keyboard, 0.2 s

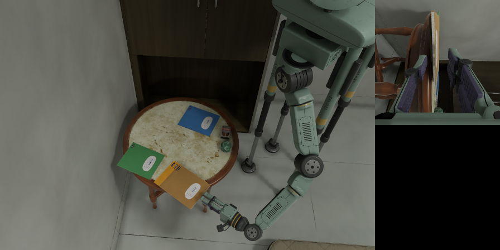R 85 1392 667, -78 6 62, -4 -100 4, 36. Base. Camera 1933, 0 79 62, 100 0 0

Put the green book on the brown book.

> d1 r30 s6 k7 e1 l9 z9
